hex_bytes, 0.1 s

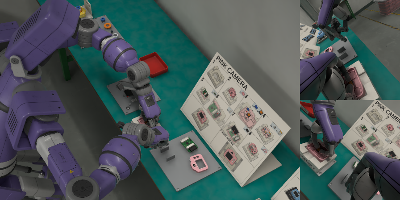R 27 1361 921, 0 100 0, 75 0 66, 0, tips 21 44 80, 17 48 125, 6 44 75, -10 40 66. L -4 1404 1061, -3 100 1, -52 -3 85, 2, tips 17 -33 107, 18 -57 109, 7 -43 71, -10 -40 62. Base. Camera 1437, 0 76 64, 100 0 0

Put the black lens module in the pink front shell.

800800800800800800FFF800800800800800800800800800800800800800800800800800800FD88008008007FD7EE808800800800800800800800800800
